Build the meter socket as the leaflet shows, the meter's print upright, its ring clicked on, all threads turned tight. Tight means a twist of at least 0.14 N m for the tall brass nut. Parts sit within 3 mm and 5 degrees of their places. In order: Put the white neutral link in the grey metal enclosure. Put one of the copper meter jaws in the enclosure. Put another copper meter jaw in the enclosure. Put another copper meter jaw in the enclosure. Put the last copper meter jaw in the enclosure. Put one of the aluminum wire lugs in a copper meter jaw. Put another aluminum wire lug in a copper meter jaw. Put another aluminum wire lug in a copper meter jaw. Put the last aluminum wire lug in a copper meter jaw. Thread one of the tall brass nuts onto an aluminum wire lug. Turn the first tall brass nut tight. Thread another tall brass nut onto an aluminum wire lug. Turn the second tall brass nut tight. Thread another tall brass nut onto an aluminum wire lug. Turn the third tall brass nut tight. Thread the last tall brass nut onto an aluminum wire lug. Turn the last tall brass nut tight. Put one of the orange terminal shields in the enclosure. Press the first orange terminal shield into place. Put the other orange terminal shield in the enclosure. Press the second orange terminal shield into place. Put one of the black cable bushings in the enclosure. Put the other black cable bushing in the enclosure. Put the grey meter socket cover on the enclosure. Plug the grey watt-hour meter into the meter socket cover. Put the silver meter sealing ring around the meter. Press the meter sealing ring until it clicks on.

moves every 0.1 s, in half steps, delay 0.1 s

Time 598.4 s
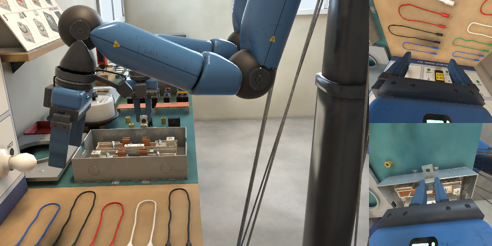C520 R469598514500600501599500512022e546546535 L444575406476597495502495400094e532543424

R544500422497434499500
R541500425497432499500
R540502432500432500500
R537506437500434500500
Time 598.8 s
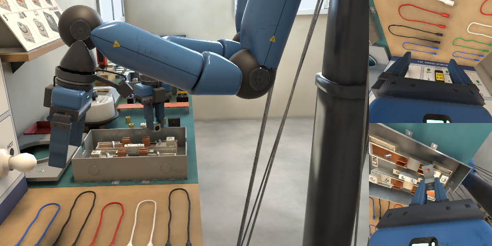C520 R478598499500600500584500555022e549546534 L444575406476597495502495400094e532543424

R531508444497434499500
R525510451497432499500
R521514461500434500500
R515516472500440500500
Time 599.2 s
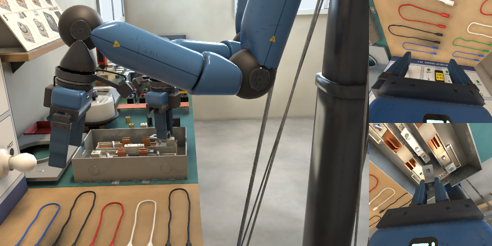C520 R486600484500600500539500592022e549546533 L444575406476597495502495400094e532543424

R508514484499452498500
R504512494500466500500
R502508499498482501500
R500506500
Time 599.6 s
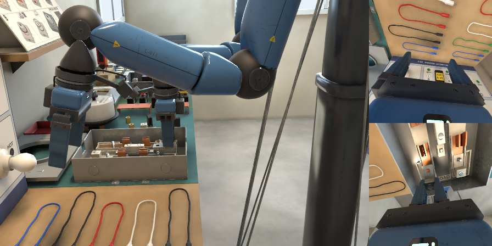C520 R488603480500600500505500600022e549546532 L444575406476597495502495400094e533543424

R500504500
R500502500
hold
hold
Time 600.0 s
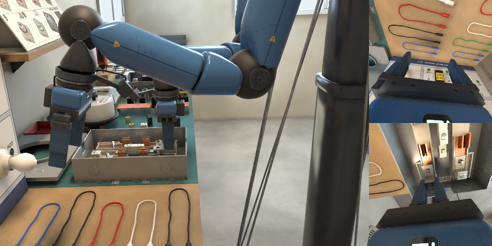C520 R488604480500600500500500600022e549546532 L444575406476597495502495400094e533543424

R500502500
R500506500
R500512500
R500516500
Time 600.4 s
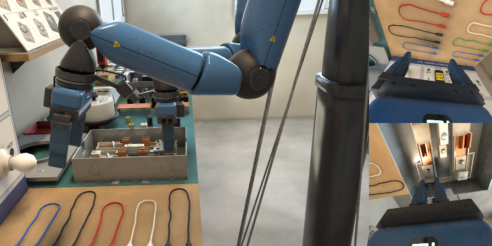C520 R488606480500600500500500600022e549546532 L444575406476597495502495400094e533543424

R500520500
R500522500
R500518500
R500514500
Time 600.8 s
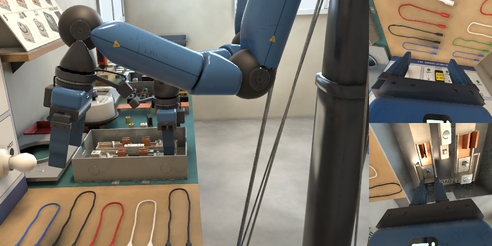C520 R488610480500600500500500600022e549546532 L444575406476597495502495400094e533543424

hold
hold
R500502500500500500510
hold
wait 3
